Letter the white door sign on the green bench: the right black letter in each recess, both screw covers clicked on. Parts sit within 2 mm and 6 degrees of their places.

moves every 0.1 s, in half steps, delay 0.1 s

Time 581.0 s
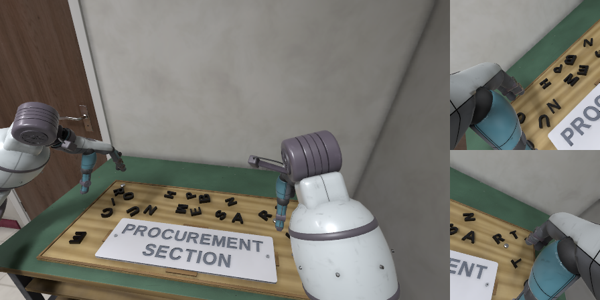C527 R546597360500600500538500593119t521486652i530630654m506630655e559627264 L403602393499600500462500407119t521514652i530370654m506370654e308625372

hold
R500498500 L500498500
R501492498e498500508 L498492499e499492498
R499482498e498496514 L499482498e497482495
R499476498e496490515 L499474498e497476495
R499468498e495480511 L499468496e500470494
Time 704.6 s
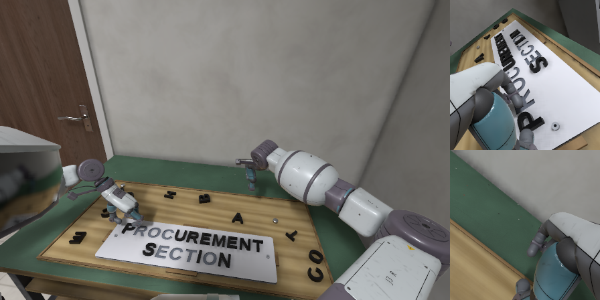C527 R536641444500600500498500600027t524526634i525591635m509554593e601587322 L410659396500600500403500524028t524476633i525408635m509446587e305600328

L427494479500568500500m500500504e502488507
L423494479499572502500e505488512
L421498477498574501500e507492512
L421500477498574501500e505490510
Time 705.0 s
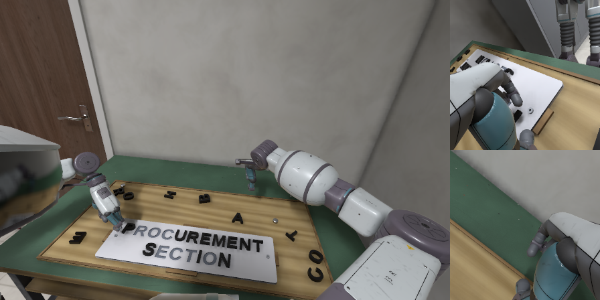C527 R536641444500600500498500600027t524526634i525591635m509554593e601587322 L395658391501600501425500567028t524476633i525408635m509446592e305598329

L423502479499574502500
L423506478499574504500
L429506479499568504500e498486501
L437508481499560504500e493464502
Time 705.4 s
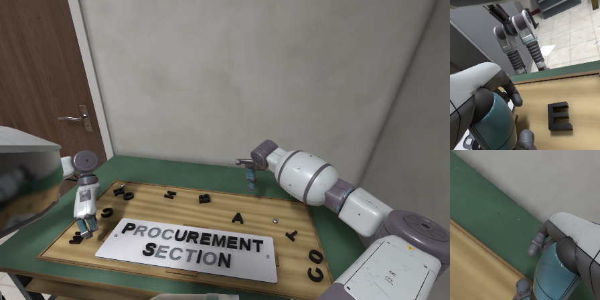C527 R536641444500600500498500600027t524526634i525591635m509554593e601587322 L379658387502600500469500595028t524476633i525408635m509446592e304596329

L452510486499544504500e493456504
L469512491499530504500e496464505
L485518496e501482504
L496518501
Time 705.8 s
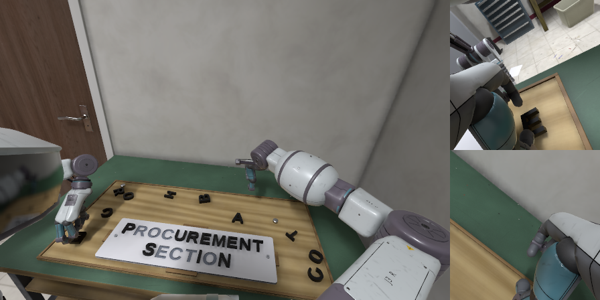C527 R536641444500600500498500600027t524526634i525591635m509554593e601587322 L370660384501600500498500600028t524476633i525408635m509446592e303589329

L500514500500500500500
hold
hold
hold
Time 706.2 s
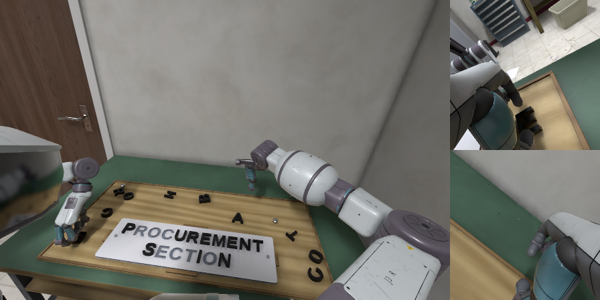C527 R536641444500600500498500600027t524526634i525591635m509554593e601587322 L370663384501600500498500600028t524476633i525408635m509446592e303590329

L500504500
L500508500
L500512500
L500512500
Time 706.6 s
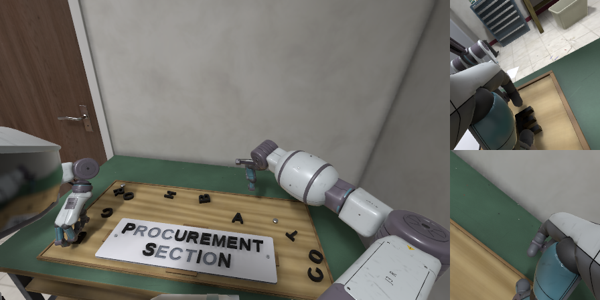C527 R536641444500600500498500600027t524526634i525591635m509554593e601587322 L370664384500600500498500600028t524476633i525408635m509446592e303590329

L501510498
L501508498
hold
hold
